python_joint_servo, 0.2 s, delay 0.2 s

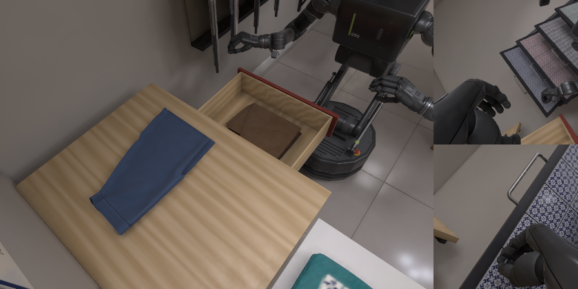R joints -14 29 15 138 -43 -64 63, 397 -485 237, 55 -61 -57, 38 -43 82, 0, tips 15 44 124, 21 54 126, 4 51 125, -12 51 121, -27 53 109. L joints 45 54 -17 105 145 -67 -60, 424 170 377, 0 -82 -57, 0 57 -82, 43, tips 15 -18 124, 21 -76 126, 4 -76 125, -13 -76 122, -28 -79 110. Torso joints 181. Base. Camera 1296 251 1110, -41 -41 -81, -64 77 -6
right.servo_j([-0.240, 0.511, 0.262, 2.416, -0.748, -1.110, 1.102])
right.gripper.move(0.000)
right.move_thumb(0.015, 0.044, 0.124)
right.move_index(0.021, 0.054, 0.126)
right.move_middle(0.004, 0.051, 0.125)
right.move_ring(-0.012, 0.051, 0.121)
right.move_little(-0.027, 0.053, 0.109)
left.servo_j([0.779, 0.951, -0.294, 1.829, 2.534, -1.174, -1.056])
left.gripper.move(0.043)
left.move_thumb(0.015, -0.018, 0.124)
left.move_index(0.021, -0.076, 0.126)
left.move_middle(0.004, -0.076, 0.125)
left.move_ring(-0.013, -0.076, 0.122)
left.move_little(-0.028, -0.079, 0.110)
torso.move(0.181)
base.move(0.000, 0.000, 0.000)

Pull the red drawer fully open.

right.servo_j([-0.230, 0.517, 0.266, 2.400, -0.739, -1.103, 1.102])
right.move_thumb(0.015, 0.047, 0.122)
right.move_index(0.021, 0.052, 0.125)
right.move_little(-0.027, 0.054, 0.109)
left.gripper.move(0.044)
left.move_thumb(0.015, -0.017, 0.124)
